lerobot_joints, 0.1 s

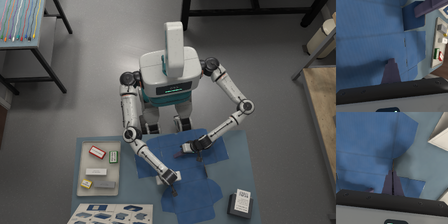R joints 82 10 -67 45 72 -105 33, 587 -132 68, -11 0 -99, -1 -100 0, 2. L joints 81 29 -96 96 99 -48 59, 453 -45 16, 0 -60 -80, -1 -80 60, 0. Torso joints 292. Base. Camera 814 -216 1654, -37 11 -92, 22 98 2
{"right_j1.pos": 81.9, "right_j2.pos": 9.6, "right_j3.pos": -66.7, "right_j4.pos": 45.3, "right_j5.pos": 72.3, "right_j6.pos": -105.1, "right_j7.pos": 33.4, "right_grip.pos": 1, "left_j1.pos": 81.2, "left_j2.pos": 29.4, "left_j3.pos": -95.6, "left_j4.pos": 96.2, "left_j5.pos": 99.4, "left_j6.pos": -47.6, "left_j7.pos": 59.0, "left_grip.pos": 0, "t1.pos": 292.0, "forward.pos": 0.0, "left.pos": 0.0, "turn_left.pos": 0.0}

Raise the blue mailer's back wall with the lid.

{"right_j1.pos": 79.1, "right_j2.pos": 16.4, "right_j3.pos": -65.9, "right_j4.pos": 61.7, "right_j5.pos": 70.8, "right_j6.pos": -103.0, "right_j7.pos": 41.2, "right_grip.pos": 0, "left_j1.pos": 80.3, "left_j2.pos": 28.3, "left_j3.pos": -96.2, "left_j4.pos": 94.3, "left_j5.pos": 99.1, "left_j6.pos": -47.7, "left_j7.pos": 58.4, "left_grip.pos": 0, "t1.pos": 290.7, "forward.pos": 0.2, "left.pos": -0.1, "turn_left.pos": 0.0}
